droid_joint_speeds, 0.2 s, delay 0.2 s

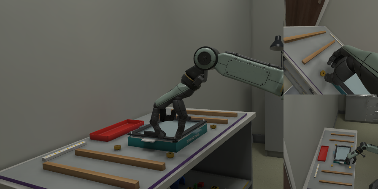R joints 14 4 106 4 -74 -6, 595 -97 94, 0 0 -100, 99 -12 0, 33, tips 19 30 149, 31 82 150, 9 83 150, -13 49 80. Torso joints 709. Base. Camera 453 878 370, 22 -96 -15, -97 -22 -6

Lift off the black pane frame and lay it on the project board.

[-0.23, 0.23, -0.28, -0.85, -0.26, 1.33, 0.71, 0.000, 0.000, 0.000, 0.000, 0.000, 0.000, 0.000, 0.000, 0.000, 0.000, 0.000, 0.000, 0.000, 0.000, 0.000, 0.00]
